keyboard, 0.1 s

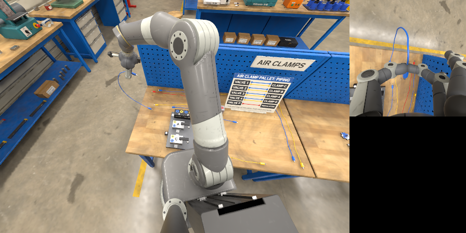R -292 534 663, -27 93 26, 4 -26 96, 0, tips 0 -12 158, 30 94 176, 0 6 161, -30 94 176. Base. Camera 894, 0 85 52, 100 0 0

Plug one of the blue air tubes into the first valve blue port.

> a13 r7 w4 k1 e6 j3
